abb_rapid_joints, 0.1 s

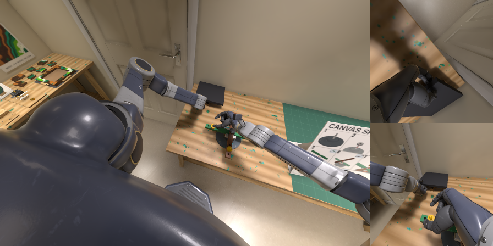R joints 26 70 -108 90 41 -21 91, 479 104 133, -18 67 -72, 96 27 0, 23, tips 15 20 124, 15 74 125, 6 43 74, -10 40 66, -21 39 60. L joints 35 78 -126 72 32 -46 -88, 648 296 61, 94 27 -20, 22 -5 97, 14, tips 17 -36 122, 23 -67 124, 6 -63 124, -10 -41 59, -22 -41 53. Torso joints 629. Base. Head 34 57. Camera 92 40 677, 44 30 -84, 56 -83 0
T_ROB_R: MoveAbsJ [26.4,70.0,-108.0,90.1,40.5,-21.2,91.4], vmax, fine, tool0;
T_ROB_R: g_MoveTo 23.3;
T_ROB_R: Set_thumb [15.0,20.1,124.1];
T_ROB_R: Set_index [14.8,73.7,125.2];
T_ROB_R: Set_middle [6.5,43.0,73.6];
T_ROB_R: Set_ring [-9.8,40.1,66.0];
T_ROB_R: Set_little [-21.3,38.6,59.9];
T_ROB_L: MoveAbsJ [34.7,77.6,-126.1,71.5,32.3,-45.9,-88.0], vmax, fine, tool0;
T_ROB_L: g_MoveTo 13.7;
T_ROB_L: Set_thumb [16.8,-36.4,122.1];
T_ROB_L: Set_index [22.8,-67.2,124.4];
T_ROB_L: Set_middle [5.9,-63.0,124.5];
T_ROB_L: Set_ring [-9.7,-40.6,58.6];
T_ROB_L: Set_little [-21.6,-40.6,53.4];
Set_torso [629.4];
Set_base [0.0,0.0,0.0];
Set_head [34.1,57.3];

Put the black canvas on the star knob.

T_ROB_R: g_MoveTo 23.8;
T_ROB_R: Set_thumb [15.2,20.3,124.2];
T_ROB_R: Set_index [14.8,73.5,125.2];
T_ROB_R: Set_middle [6.4,43.3,73.6];
T_ROB_R: Set_ring [-9.8,41.0,66.1];
T_ROB_R: Set_little [-21.1,38.6,60.0];
T_ROB_L: MoveAbsJ [34.9,77.1,-126.3,72.1,29.5,-46.9,-86.0], vmax, fine, tool0;
T_ROB_L: g_MoveTo 16.8;
T_ROB_L: Set_thumb [14.8,-33.4,123.1];
T_ROB_L: Set_index [23.8,-71.2,125.4];
T_ROB_L: Set_middle [5.9,-61.0,124.5];
T_ROB_L: Set_ring [-9.7,-41.6,56.6];
T_ROB_L: Set_little [-21.4,-41.0,52.0];
Set_base [0.0,-0.1,0.0];
